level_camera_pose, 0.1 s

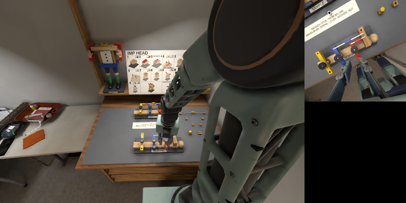R 66 579 305, -1 100 0, 98 1 -18, 28. Base. Camera 1588, 0 68 73, 100 0 0
R516645326499600500598501482028 B500500500

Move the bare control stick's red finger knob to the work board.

R520647325500600499600500501028
